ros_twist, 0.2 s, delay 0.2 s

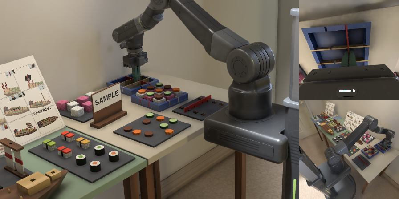R 742 -150 29, 0 0 -100, -7 -100 0, 3. Base. Camera -763 1358 800, 64 -67 -38, -74 -67 -6

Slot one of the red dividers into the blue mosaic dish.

twist: {linear: {x: 0.002, y: 0.003, z: 0.002}, angular: {x: 0.00, y: 0.00, z: 0.00}}
gripper: {position: 0.018}
cmd_vel: {linear: {x: 0.000, y: 0.000}, angular: {z: 0.00}}
